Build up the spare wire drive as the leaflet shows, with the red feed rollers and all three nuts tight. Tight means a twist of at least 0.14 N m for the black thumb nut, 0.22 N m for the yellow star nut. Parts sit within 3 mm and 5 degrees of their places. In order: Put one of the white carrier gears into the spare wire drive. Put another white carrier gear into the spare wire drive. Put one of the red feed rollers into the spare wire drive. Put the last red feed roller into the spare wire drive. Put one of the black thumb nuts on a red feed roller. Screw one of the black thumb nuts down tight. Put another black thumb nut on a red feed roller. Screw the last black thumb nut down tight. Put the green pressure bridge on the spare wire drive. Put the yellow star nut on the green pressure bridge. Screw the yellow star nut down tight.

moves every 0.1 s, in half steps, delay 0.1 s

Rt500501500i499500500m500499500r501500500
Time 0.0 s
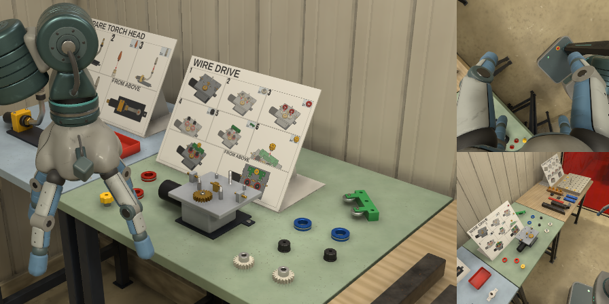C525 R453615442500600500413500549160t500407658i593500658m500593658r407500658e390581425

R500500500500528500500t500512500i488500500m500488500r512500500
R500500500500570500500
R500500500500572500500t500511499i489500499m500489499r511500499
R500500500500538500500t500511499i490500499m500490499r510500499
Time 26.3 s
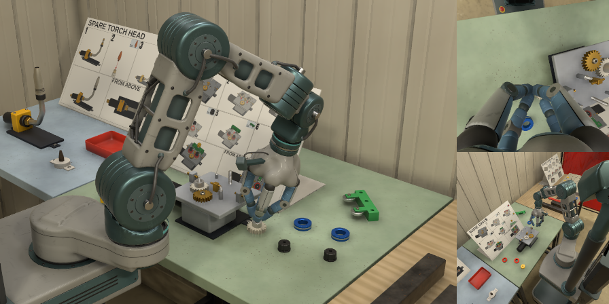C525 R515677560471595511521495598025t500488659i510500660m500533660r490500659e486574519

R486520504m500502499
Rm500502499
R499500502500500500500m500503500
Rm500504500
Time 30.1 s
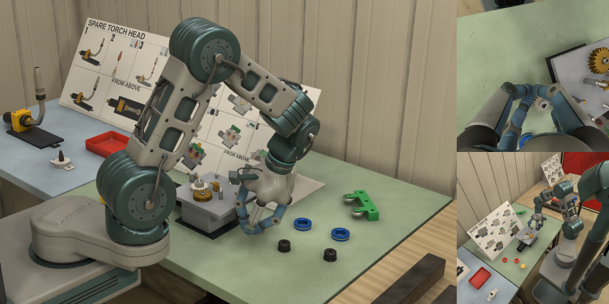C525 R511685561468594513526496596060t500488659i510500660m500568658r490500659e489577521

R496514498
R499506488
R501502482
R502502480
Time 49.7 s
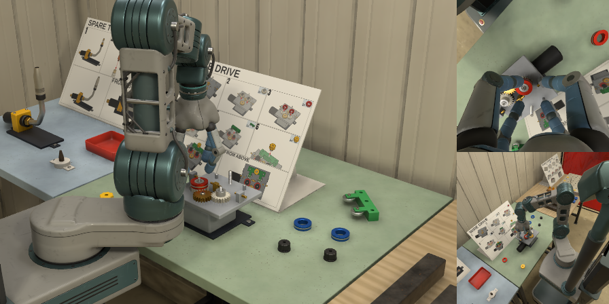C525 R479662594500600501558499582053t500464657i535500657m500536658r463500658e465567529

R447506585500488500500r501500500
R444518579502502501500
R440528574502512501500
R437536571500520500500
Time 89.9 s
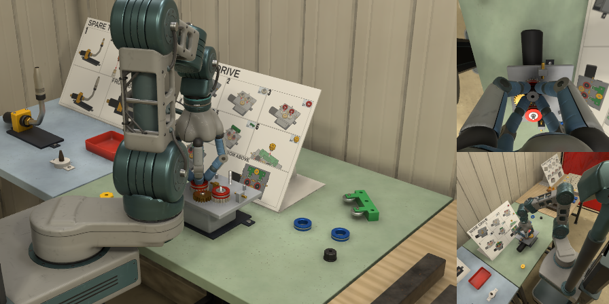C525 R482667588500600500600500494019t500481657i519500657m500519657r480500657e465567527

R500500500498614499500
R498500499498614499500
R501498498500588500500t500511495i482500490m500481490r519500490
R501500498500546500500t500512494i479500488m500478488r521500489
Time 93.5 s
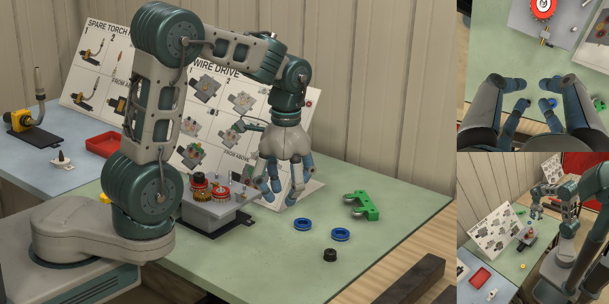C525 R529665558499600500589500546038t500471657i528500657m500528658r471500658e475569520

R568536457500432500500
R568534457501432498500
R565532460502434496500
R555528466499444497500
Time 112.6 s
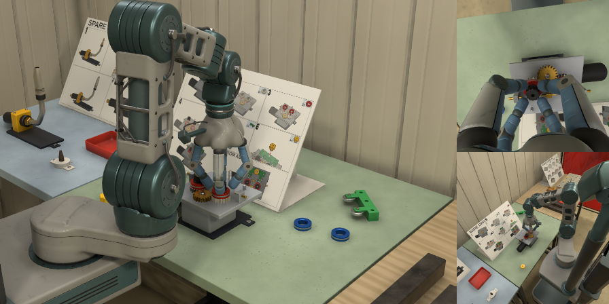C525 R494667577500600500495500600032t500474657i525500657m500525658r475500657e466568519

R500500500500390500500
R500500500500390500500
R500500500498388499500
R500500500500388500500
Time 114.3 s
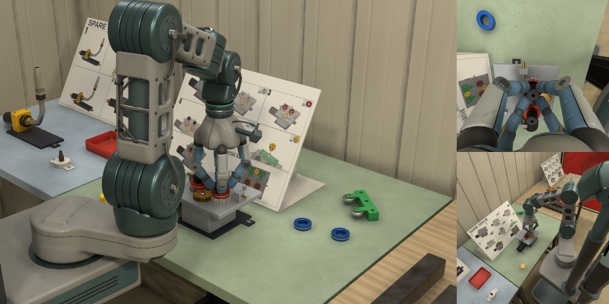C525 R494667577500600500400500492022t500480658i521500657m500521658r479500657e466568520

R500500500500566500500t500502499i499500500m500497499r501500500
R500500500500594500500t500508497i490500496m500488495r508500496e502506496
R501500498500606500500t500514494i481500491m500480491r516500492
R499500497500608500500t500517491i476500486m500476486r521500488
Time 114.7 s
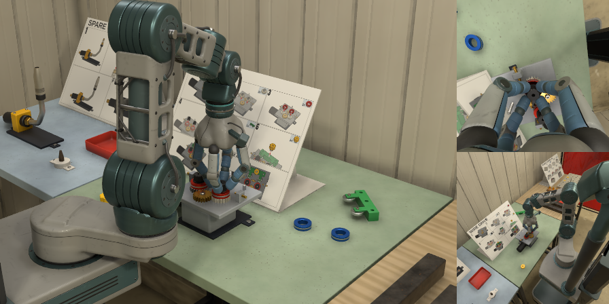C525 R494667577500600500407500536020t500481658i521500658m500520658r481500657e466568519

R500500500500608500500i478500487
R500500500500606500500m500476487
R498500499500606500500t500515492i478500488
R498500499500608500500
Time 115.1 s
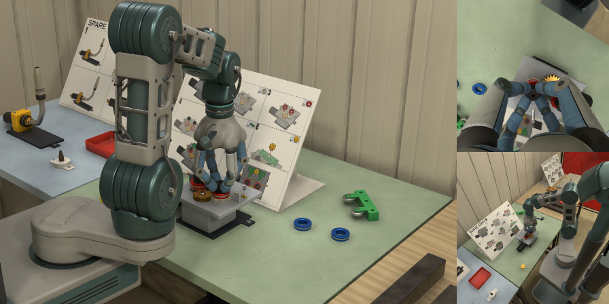C525 R494667576501600500469500595018t500482657i519500657m500519658r482500657e466568519

R498500499500608500500
R498500499502608501500
R498500499502608501500
R498500499500608500500
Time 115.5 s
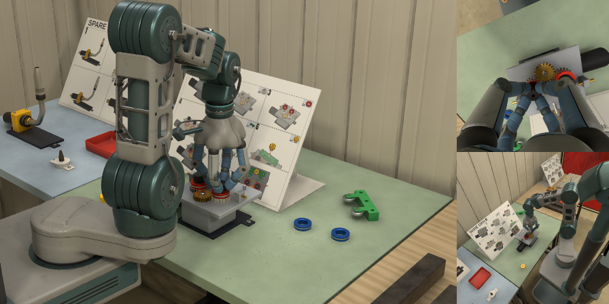C525 R494667576500600500537500593018t500482657i519500657m500519658r482500657e466568519

R500500500500606500500
R500500500500606500500
R500500500500608500500
R499500502500608500500
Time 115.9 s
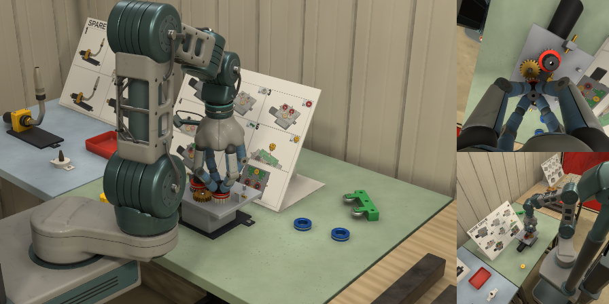C525 R494667576501600500592500540018t500482657i519500657m500519658r482500657e465568519

R500500500502608501500
R500500500502608501500e504504493
R499500502500608500500
R500500500501608498500
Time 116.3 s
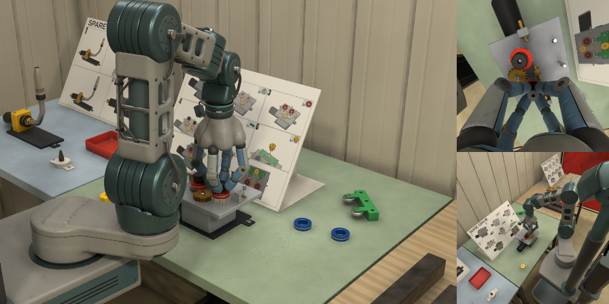C525 R494667576500600500593500463018t500482657i519500657m500519658r482500657e466568519

R499500502500608500500
R500500500500608500500
R500500500500606500500
R500500500500600500500
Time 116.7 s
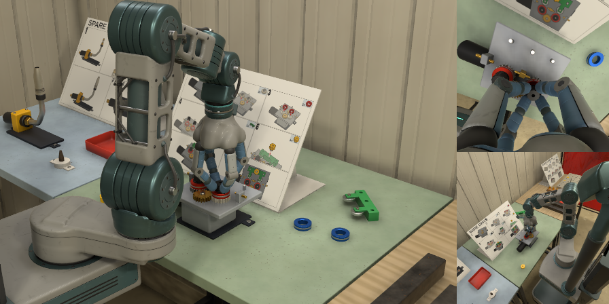C525 R494667576500600500539500408018t500482657i519500657m500519658r482500657e466568519

R500500500500564500500
R500500500500524500500
hold
hold
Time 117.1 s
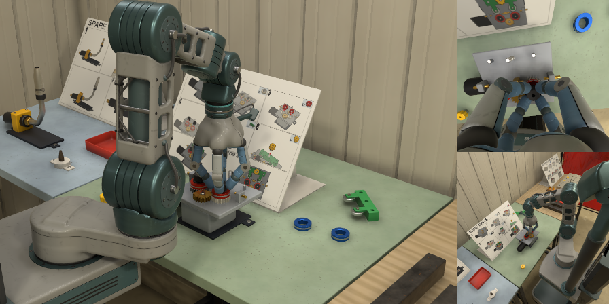C525 R494667577500600500492500400018t500482657i519500657m500519658r482500657e466568520

Rt500511495i483500491m501482491r515500492
R500500500500496500500t500504498i494500497m500494497r505500497
R500500500500488500500t500499500i501500500m500501500r499500500
R500500500500478500500t500497500i503500500m500503500r497500500
R500500500500454500500t500495500i505500500m500505500r495500500
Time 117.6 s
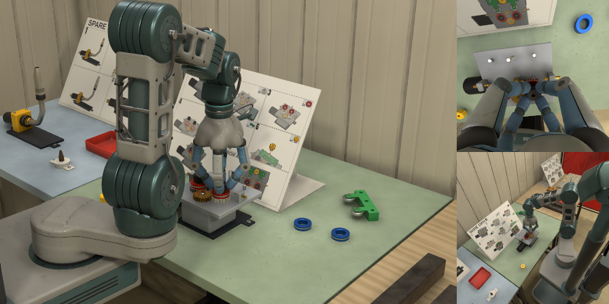C525 R494667577500600500495500400020t500481658i521500657m500520658r481500657e466568520

R500500500500430500500t500493499i506500499m500506499r493500500
R500500500500408500500t500495500i503500500r495500501
R500500500500394500500t500498500m500502500
R500500500500388500500
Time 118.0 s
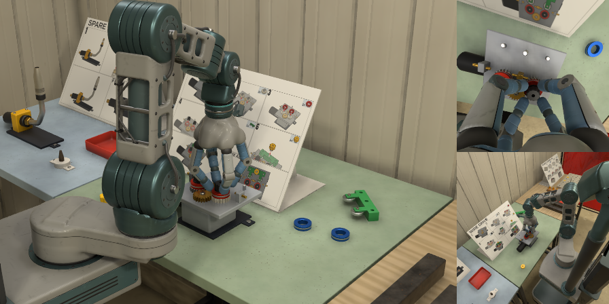C525 R494667577500600500542500409033t500474657i526500657m500526657r475500657e466568519

R500500500500388500500
R500500500500388500500
R502500501500388500500
R502500501499388502500
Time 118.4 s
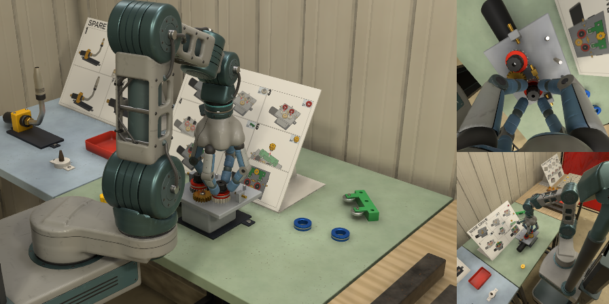C525 R494667577501600500598499479033t500474657i526500657m500526658r474500658e466568519

R500500500499388502500
R500500500500386500500
R500500500501386498500
R500500500500388500500
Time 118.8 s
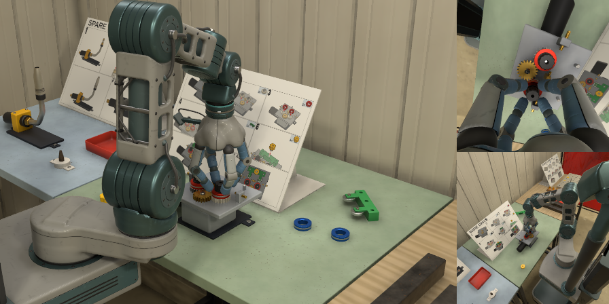C525 R494667577500600500587500549033t500474657i526500657m500526658r474500658e466568519

R500500500498388499500
R500500500498388499500
R500500500500386500500
R500500500500386500500
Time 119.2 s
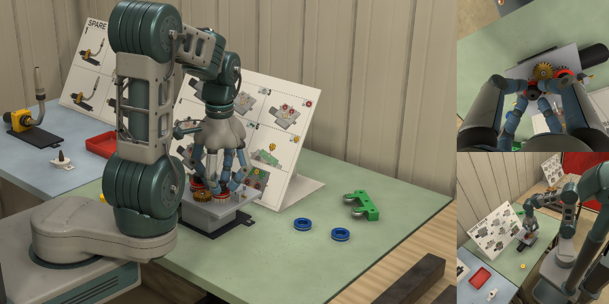C525 R494667577500600500523500597033t500474657i526500657m500526658r474500658e466568519

R500500500500388500500
R500500500500388500500
R500500500500388500500
R500500500498388499500
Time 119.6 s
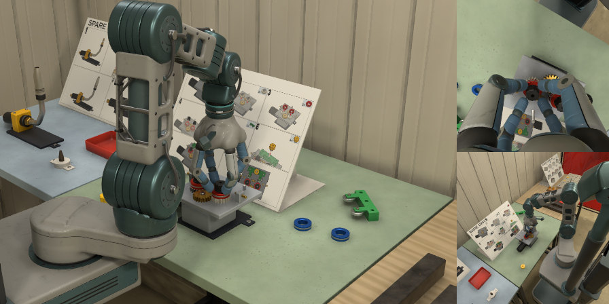C525 R494667577500600500436500576033t500474657i526500657m500526658r474500658e466568519

R500500500499386497500
R500500500500386500500
R500498500500396500500
R500500500500434500500
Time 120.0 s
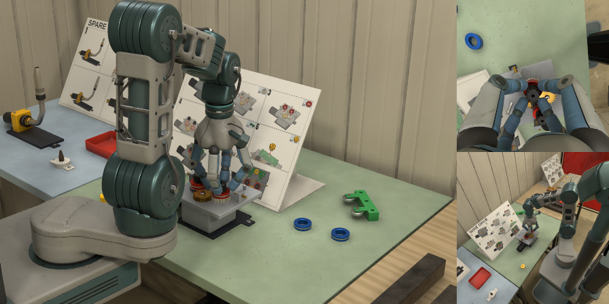C525 R494667577500600500401500514033t500474657i526500657m500526658r474500658e466568520

R500500500
R500500500500496500500
hold
hold
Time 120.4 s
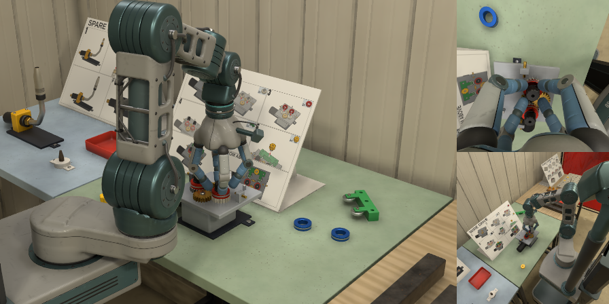C525 R494667577500600500401500484033t500474657i526500657m500526658r474500658e466568520

Rt500505500i495500500m500495500r506500500
hold
R500500500500502500500t500505500i495500500m500494500r506500500
R500500500500506500500t500505500i495500500m500494500r506500500
R500500500500518500500t500505500i495500500m500494500r506500500
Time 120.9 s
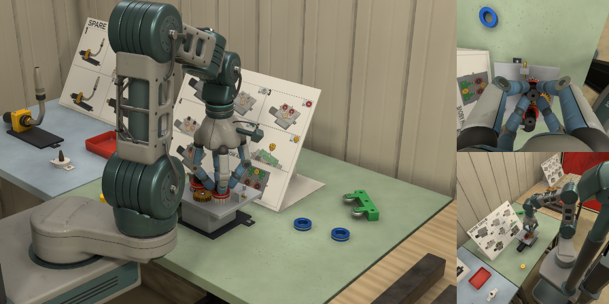C525 R494667577500600500401500486022t500480658i521500658m500521658r480500658e466568520

R500500500500536500500t500502499i495500498m500495498r505500498
R500500500500568500500t500507495i487500493m500487492r513500492
R500502500500596500500t500513492i479500488m500479487r521500487
R500500500500608500500t500514492i478500487m500478487r523500486
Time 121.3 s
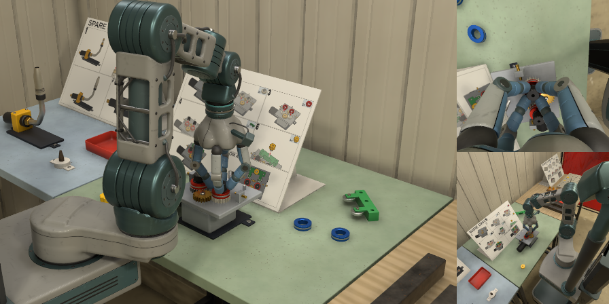C525 R494667577500600500403500522019t500481657i520500657m500519657r481500658e466568520

R500498500500610500500i479500488r522500488e502504496
R500498500500610500500t500513494
R500498500500610500500
R500498500500612500500
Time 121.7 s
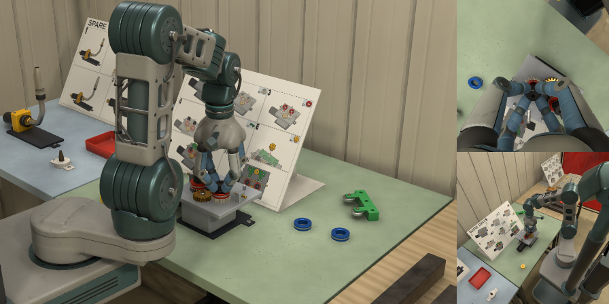C525 R494667577500600500458500591018t500481656i519500657m500519657r482500657e466568520

R500498500500612500500
R500498500500610500500
R500498500500610500500
R500498500501610498500
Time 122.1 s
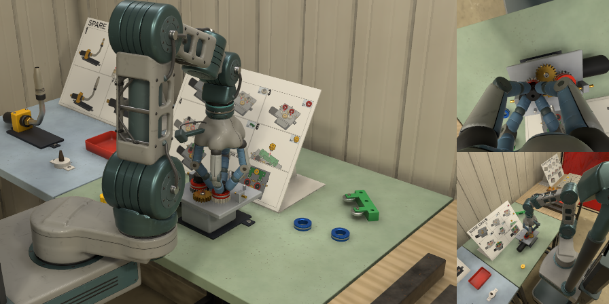C525 R494667576500600499527501596018t500481656i519500657m500519657r482500657e466568520

R500498500500610500500
R502498501502612501500
R502498501502612501500
R500498500501610498500
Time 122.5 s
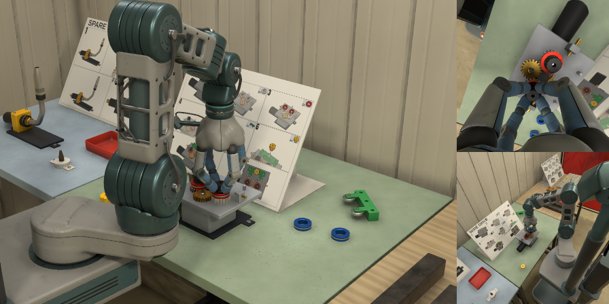C525 R494667576500600500593500537018t500481656i519500657m500519657r482500657e466568520

R502500501500610500500e504502497
R502498501500610500500
R502498501501610498500
R502500501500612500500
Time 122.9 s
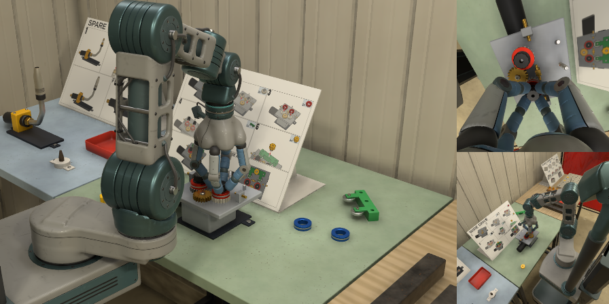C525 R494667576500600500595500468018t500481656i519500657m500519657r482500657e466568520

R502498501502612501500
R502498501501612498500
R500500500501606498500
R501500503500570500500
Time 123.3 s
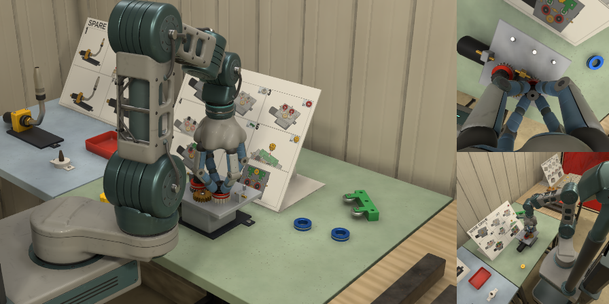C525 R494667576501600500535500406019t500481657i519500657m500519657r481500658e466568520

R502500501500528500500
hold
hold
Rt500510495i485500492m500484492r517500491
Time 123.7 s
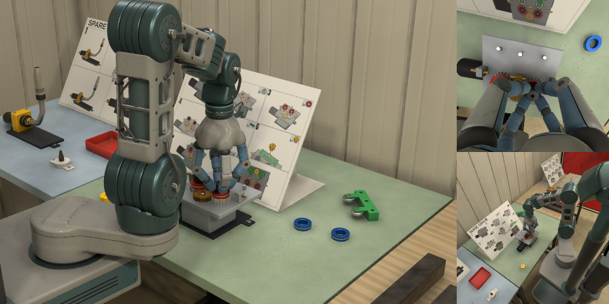C525 R494667576500600500524500403018t500481657i518500656m500518657r481500658e466568520

R500498500t500503499i495500498m500495498r506500498
Rt500499500i501500500m500501500r499500500
Rt500497500i503500500m500503500r497500500
Rt500495500i505500500m500505500r495500500
Rt500493500i507500500m500507500r492500499
Rt500495500i505500500r494500499
R500500500m500503500
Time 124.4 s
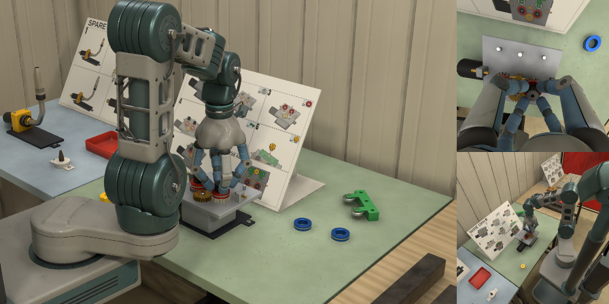C525 R494667577501600500524500403032t500474657i525500657m500525657r474500658e466568520

Rm500501500r499500500
hold
hold
R500478500t500487500i513500500m500513500r488500500
R504458500500498500500t500476500i525500500m500524500r477500500
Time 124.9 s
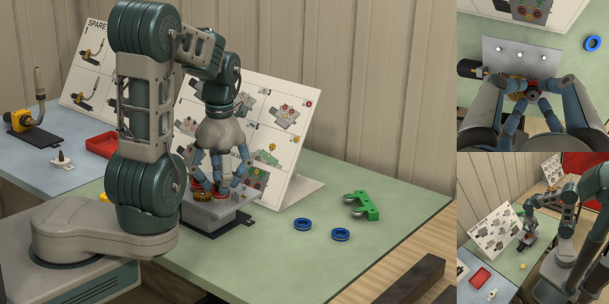C525 R494665577501600500524500403040t500470657i529500657m500529657r470500657e465568519

R523460499500488500500m500522500
R547474501500474500500t500488500i514500500
R574484501499462502500
R594488503499452502500r498500500e538510530
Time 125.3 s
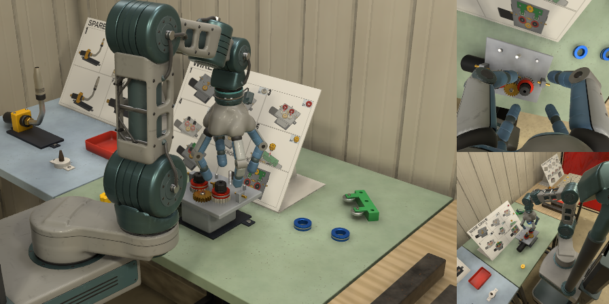C525 R501659577500600500536500407082t500449657i550500657m500550658r450500657e465568518

R603494503500448500500e548516533
R605498504501446498500
R604506509501448498500
R603512515499450497500
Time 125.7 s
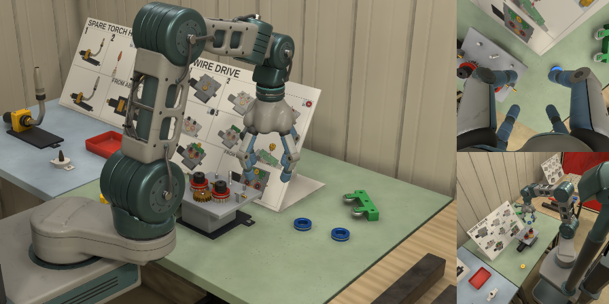C525 R523658577499600500568501427083t500449657i551500657m500551657r449500657e475571526

R601522518499450497500
R600530522501452498500
R601534523501452498500
R600534525501452498500
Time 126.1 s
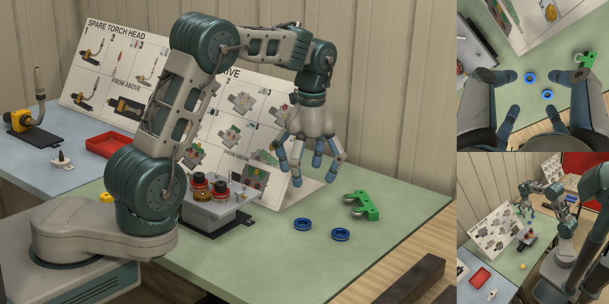C525 R547664581499600500592501460083t500449657i551500657m500551657r449500657e493580538

R596534529501452498500
R593536534501452498500
R590538544502452496500
R583538549502456496500
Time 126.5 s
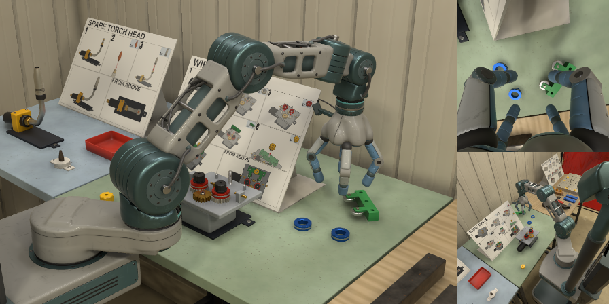C525 R565670586498600500599502490083t500449657i551500657m500551657r449500657e505590546

R568534546499466497500
R550526538499476497500
R527514526501486498500
hold
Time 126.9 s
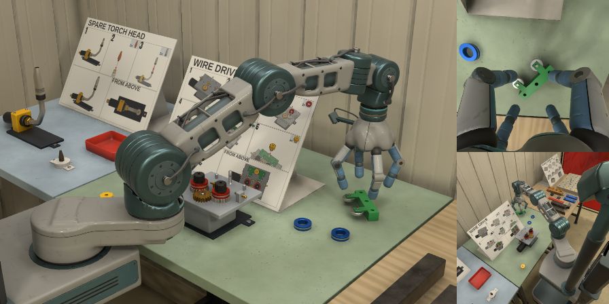C525 R578676595499600500599501513083t500449657i551500657m500551657r449500657e516606557

R501500503
hold
hold
Rt500508501i510500500m500496501r490500500
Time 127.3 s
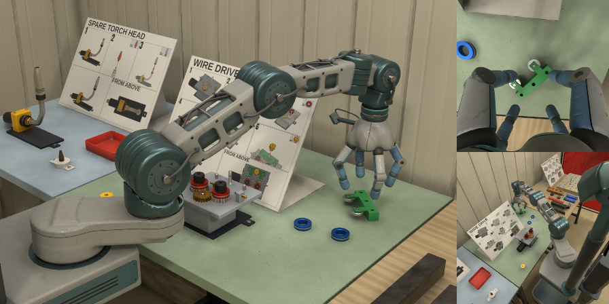C525 R578677595499600500599501514083t500449657i551500657m500551657r449500657e517607559

hold
Rt500508501i510500500m500495501r490500500
Rt500509500i510500500m500494500r490500500
Rt500510499i510500499m500494500r490500499
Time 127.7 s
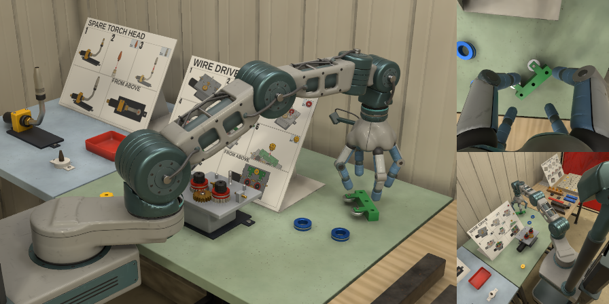C525 R578677595499600500599501514070t500458658i561500657m500547658r439500658e517607559

Rt500510499i508500500m500494500r491500500
Ri506500500m500494500r493500500
Rm500494500
Ri504500500m500494499r496500500
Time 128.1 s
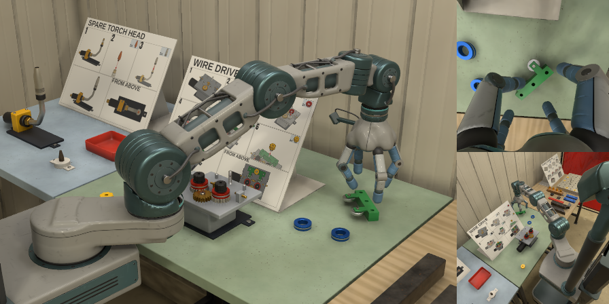C525 R578677595499600500599501514052t500469657i570500657m500540658r429500658e517607559

Ri504500500m500494499r497500500
Rm500494499
Rm500495500
Rr499500500
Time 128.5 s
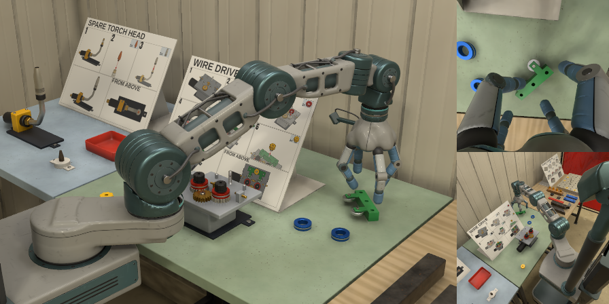C525 R578677595499600500599501514045t500469657i574500657m500533657r426500658e517607559

R500510500
R503528499499500497500e500514496
R504544497e502516496
R501548498e504516497
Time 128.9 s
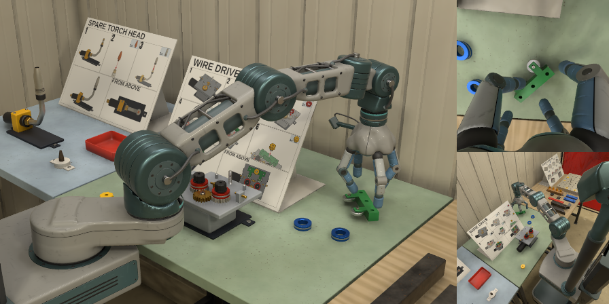C525 R579680595500600500599500514042t500469657i574500657m500531658r426500658e517608559

R500544500
R499536502
R501524498
R500510500
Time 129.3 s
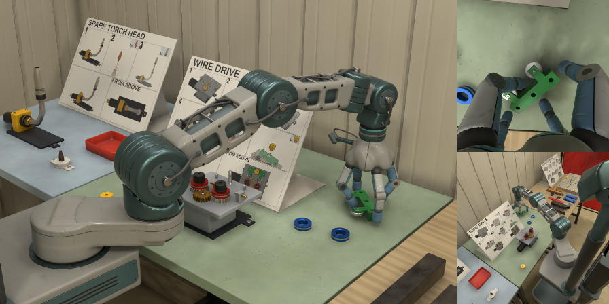C525 R579690595500600500599500514042t500469657i574500657m500531658r426500658e518612558

hold
hold
Rt500505500i494500500m500494500r504500500
hold
R500500500500502500500t500505500m500494500r505500500
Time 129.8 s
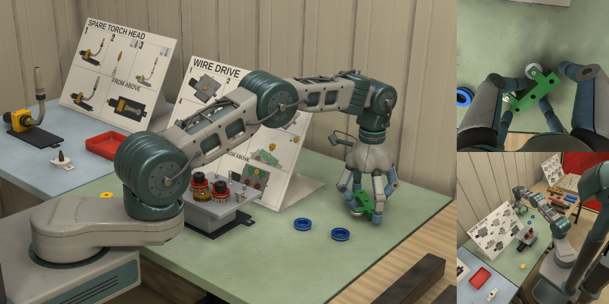C525 R579690595500600500599500514035t500473657i570500657m500527658r428500658e518612558

Rt500505500i494500500m500494500r505500500
Rt500505500i494500500m500494500r505500500
Rt500505500i494500500m500494500r505500500
Rt500505500i495500500m500494500r505500500
